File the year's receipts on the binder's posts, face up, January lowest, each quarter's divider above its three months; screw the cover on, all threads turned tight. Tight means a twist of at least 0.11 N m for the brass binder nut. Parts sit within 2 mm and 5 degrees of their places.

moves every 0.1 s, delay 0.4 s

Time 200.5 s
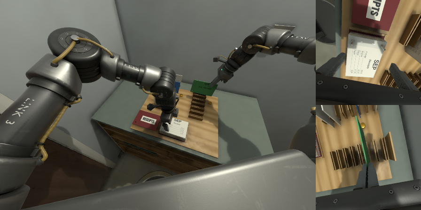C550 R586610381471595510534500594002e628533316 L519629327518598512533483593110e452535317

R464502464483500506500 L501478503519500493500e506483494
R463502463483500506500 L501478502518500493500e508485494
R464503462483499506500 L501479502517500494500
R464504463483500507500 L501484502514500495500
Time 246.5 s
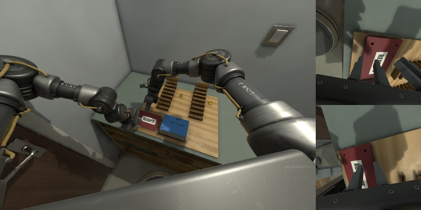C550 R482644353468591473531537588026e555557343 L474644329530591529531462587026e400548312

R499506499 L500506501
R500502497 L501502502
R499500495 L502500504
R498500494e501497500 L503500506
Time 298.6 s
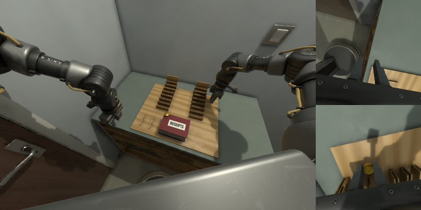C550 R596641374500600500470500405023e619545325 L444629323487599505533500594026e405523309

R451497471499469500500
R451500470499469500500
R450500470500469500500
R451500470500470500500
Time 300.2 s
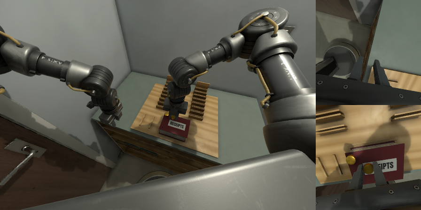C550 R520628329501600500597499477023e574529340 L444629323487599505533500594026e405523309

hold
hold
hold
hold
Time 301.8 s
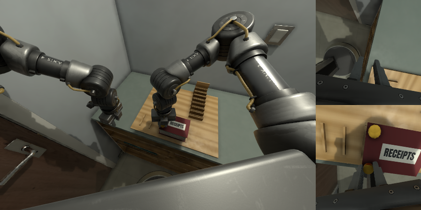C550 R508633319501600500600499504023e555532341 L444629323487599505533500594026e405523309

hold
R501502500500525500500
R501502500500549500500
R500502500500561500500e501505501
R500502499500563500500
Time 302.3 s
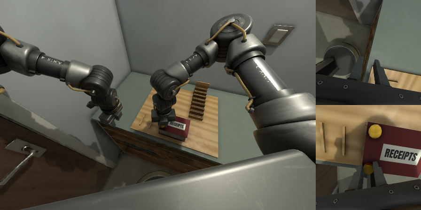C550 R508633320500600500600500504023e555533341 L444629323487599505533500594026e405523310

R500502499500564500500
R500502499500563500500
R499502500500563500500e499505500
R499502500500564500500
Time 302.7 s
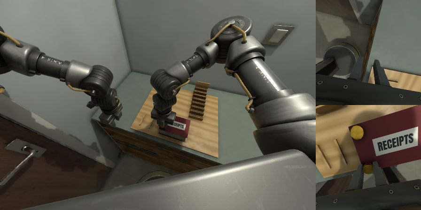C550 R508633320500600500583499444023e556534341 L444629323487599505533500594026e405523310

R499502500501565500500
R499502500501564500500
R499502500500563500500e499505500
R499502501500564500500
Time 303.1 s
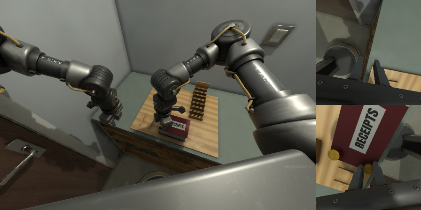C550 R508633319500600499510499400023e557536342 L444629323487599505533500594026e405523310

R499502501500563500500
R499502501500561500500
R499502501500547500500
R499502501500533499500e497501500
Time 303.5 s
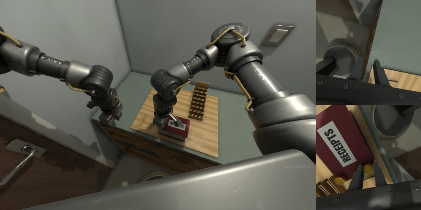C550 R508633319500600500429500430023e558538342 L444629323487599505533500594026e405523310

R499502501500524499500
R499502501500522500500
R499502502500521500500
R499502502500524500500e497498499
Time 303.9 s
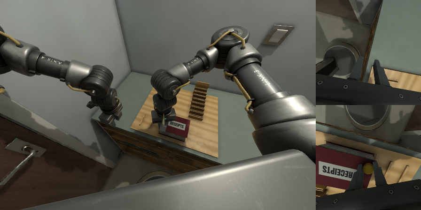C550 R507633319500600500400500495023e558540343 L444629323487599505533500594026e405523310

R499502502501538500500e495491498
R500502502501553500500
R500502502501561500500e497500499
R500503502500563500500
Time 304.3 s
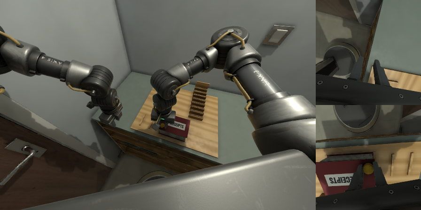C550 R507633319500600499402500522023e558540343 L444629323487599505533500594026e405523310

R500503502500564500500
R501503502500564500500e500505500
R501503502500563499500
R501503501500560499500
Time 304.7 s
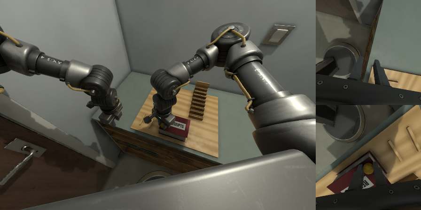C550 R508633319500600500435500576023e557538342 L444629323487599505533500594026e405523310

R501503501500539500500
R501503501500516500500
hold
hold
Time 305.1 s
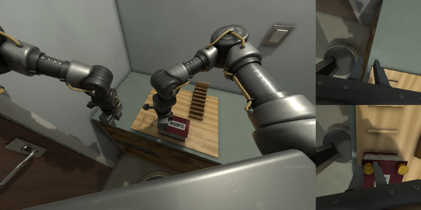C550 R507633320500600500518500598023e558539343 L444629323487599505533500594026e405523310

R500500500
hold
hold
hold
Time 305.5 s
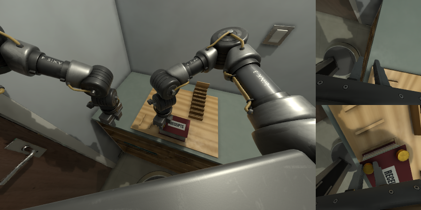C550 R507633320500600500550500587023e558540343 L444629323487599505533500594026e405523310

R500500500500500500510
R500500500500500500509
hold
hold
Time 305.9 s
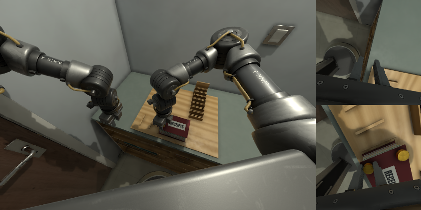C550 R507633319500600500550500587023e558540342 L444629323487599505533500594026e405523309

R500500500500498500500
R500501500500482500500e496488498
R501502500500460500500
R501501500500446500500e496489498
R500500500500441500500
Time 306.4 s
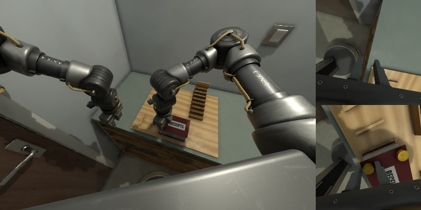C550 R507633319500600500550500587032e558540342 L444629323487599505533500594026e405523309

R500500500500440500500
R500500500500441500500
R500499500500440500500
R500499500500441500500
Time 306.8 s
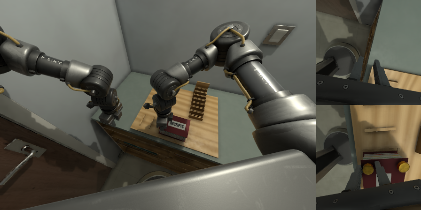C550 R508634320501600500496500600032e556536342 L444629323487599505533500594026e405523309

R500499499500441500500
R500500499500441500500
R500500500499440500500
R501500500499440500500e500494499
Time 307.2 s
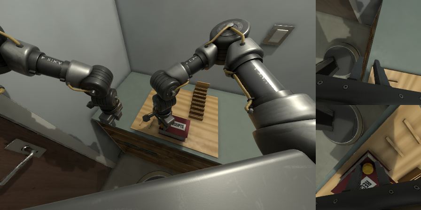C550 R507634319500600500423500564032e556535341 L444629323487599505533500594026e405523309

R501499500500440500500
R500499500500440500500
R500499500500441500500
R500500500500441500500e498495499
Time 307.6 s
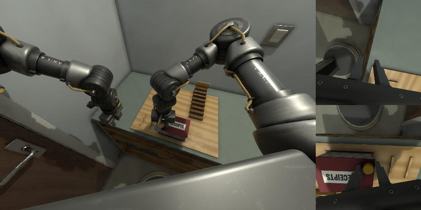C550 R507634319500600500401500486032e556534341 L444629323487599505533500594026e405523309

R500500500500441500500
R500500500499440500500
R500499500499441500500e500496499
R500499500500440500500
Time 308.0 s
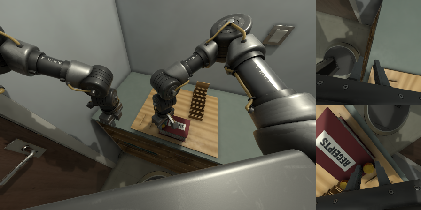C550 R508633319500600500444500417032e555532341 L444629323487599505533500594026e405523309

R500499500500440500500e497493498
R500500500500441500500
R500500500499441500500
R500500499499442500500e497495498
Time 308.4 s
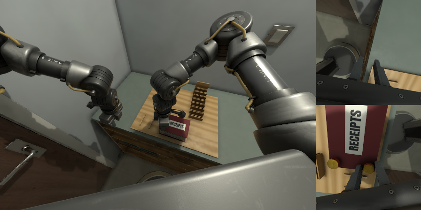C550 R508634320500600500513500401032e554531340 L444629323487599505533500594026e405523309

R500499500500459500500
R500499500500481500468
hold
hold
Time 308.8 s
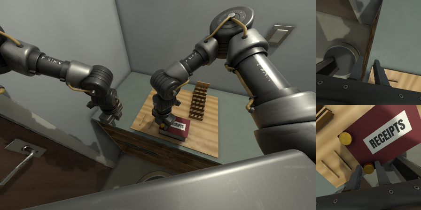C550 R508633320500600500588500452032e553528340 L444629323487599505533500594026e405523309

R500500500
R500500500500502500500
R500500500500519500500
R500500500500541500500
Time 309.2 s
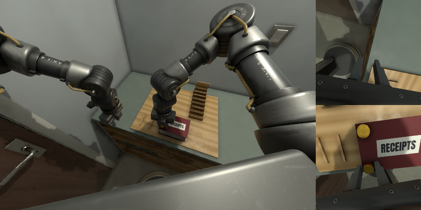C550 R508633320500600500597500477024e553528339 L444629323487599505533500594026e405523309

R500500500500555500500
R500500500501558500500e501504501
R500500500501559500500
R500500500501558500500
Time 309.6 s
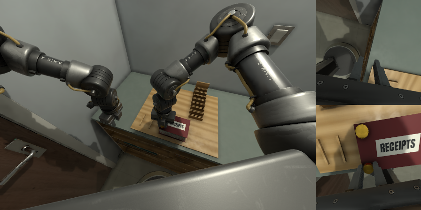C550 R508633319500600500592500461023e554528340 L444629323487599505533500594026e405523309

R500500500500559500500e502503501
R499501501501559500500
R499501501501560500500
R499501501501559500500
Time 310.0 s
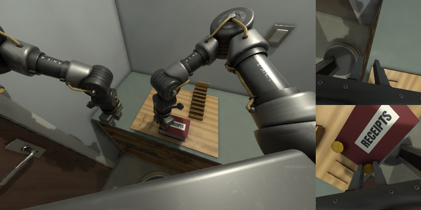C550 R508633319500600500535500406023e555530340 L444629323487599505533500594026e405523309

R500501501501559500500e501503501
R500501501501559500500
R500501501501559500500
R500501502501559500500
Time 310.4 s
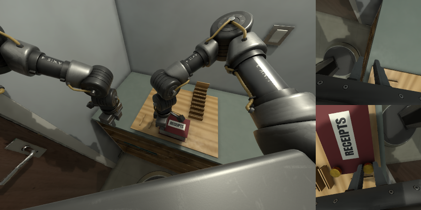C550 R508633319500600500464500407023e555532341 L444629323487599505533500594026e405523310

R500501502501560499500e500502501
R500501502501560499500
R501501502501559499500
R501501502500559499500
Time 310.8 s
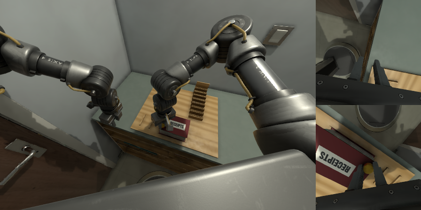C550 R508633319500600500404500472023e556534342 L444630323487599505533500594026e405523310

R501501502500559500500e500503500
R501501501501559500500
R501501501501559499500
R501501501500559499500
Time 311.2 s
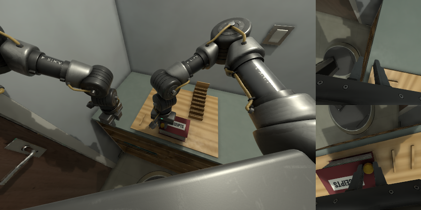C550 R507633319500600500410500543023e556535342 L444629323487599505533500594026e405523310

R501501501500560500500e503504501
R501501501500558500500
R501501501500540500500
R501501500500518500500
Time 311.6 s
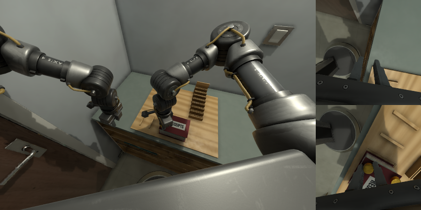C550 R507633319500600500470500595023e557537342 L444630323487599505533500594026e405524310

hold
hold
R501501500500500500510
hold
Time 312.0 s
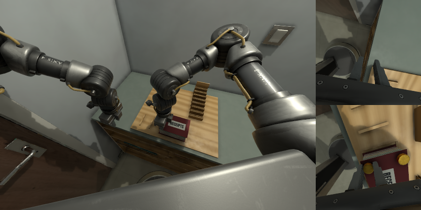C550 R507633320500600500543500590023e558538342 L444629323487599505533500594026e405523310

hold
hold
R500500500500498500500
R500500500500481500500
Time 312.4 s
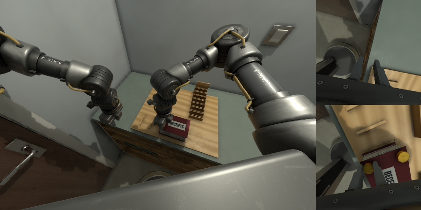C550 R508633319500600500546500589027e558539342 L444629323487599505533500594026e405523309

R500500500500459500500e498494499
R501499500500445500500
R500499499500442500500
R500500499500441500500
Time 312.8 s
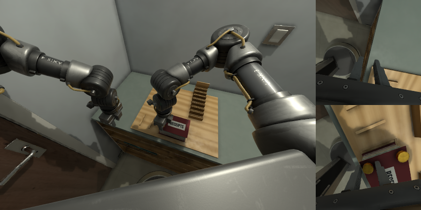C550 R508634319500600500545500589033e558539342 L444629323487599505533500594026e405523309

R500500500500441500500
R500500500500441500500e498493499
R500500500500441500500
R500500500500440500500
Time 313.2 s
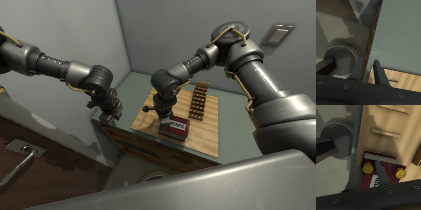C550 R508633319500600500481500598033e557537342 L444629323487599505533500594026e405523309

R500500500500440500500
R501500500500441500500e498495499
R501500500500441500500
R500499500500441500500
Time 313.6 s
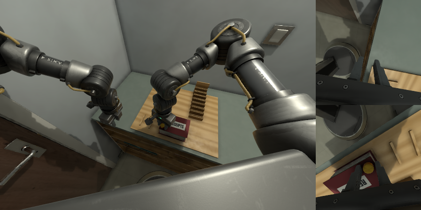C550 R508633319500600500415500553033e556535341 L444629323487599505533500594026e405523309

R499500500500441500500
R500500500500441500500e497494498
R500500500500441500500
R500499500499440500500
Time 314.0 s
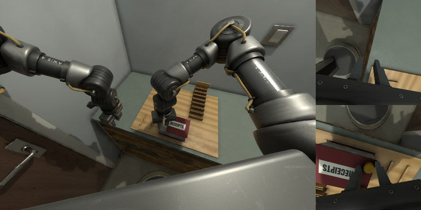C550 R508634319500600500407500463033e556534341 L444630323487599505533500594026e405524309

R500499500499440500500
R500500500500441500500e498495499
R500500500500441500500
R500500500500441500500
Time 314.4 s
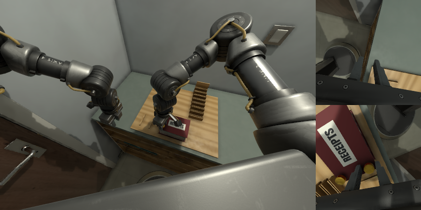C550 R508634320500600500455501411033e555532341 L444629323487599505533500594026e405523309

R500500500500441500500e497495498
R500500500500441500500
R500500500499442500500
R500500499499459500500
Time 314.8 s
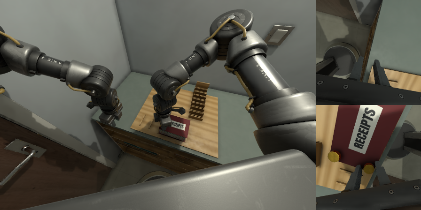C550 R508634320500600500545500411033e554530340 L444629323487599505533500594026e405523309

R501500500500481500467
hold
hold
hold
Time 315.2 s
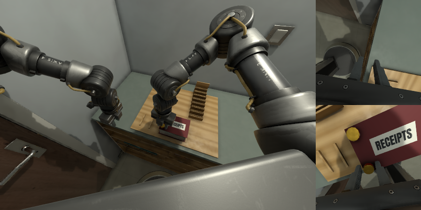C550 R508634320500600500593500462033e553529340 L444629323487599505533500594026e405523309

R500500499500502500500
R500500499500519500500
R500500499500541500500e499502500
R500500500500555500500
